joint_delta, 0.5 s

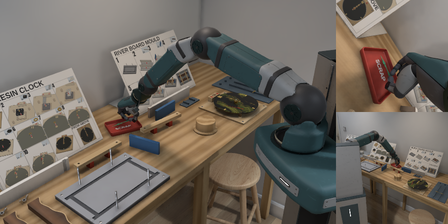R joints 62 68 67 4 -16, 401 -643 873, -11 -15 -98, 65 -76 4, 0, tips 18 35 106, 19 54 108, 7 44 68. Torso joints 729. Base. Camera 656 754 1682, -26 -84 -48, -96 29 0

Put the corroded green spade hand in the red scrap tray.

R500505497496500510t499492502i499511500m500500501 B500500500
